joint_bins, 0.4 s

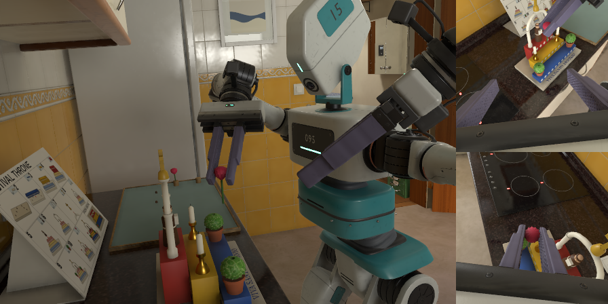R joints 121 -5 -89 72 -84 56 32, 501 243 256, 45 58 -68, 80 -60 1, 25. L joints 96 84 -44 82 -58 103 -33, 411 437 310, 50 -58 -64, -76 -65 0, 128. Torso joints 302. Base. Camera 713 867 450, -34 -92 -22, -93 36 -8

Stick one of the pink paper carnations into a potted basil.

104 103 131 91 134 117 83 50 128 128 128 128 128 128 128 255 128 128 128 128
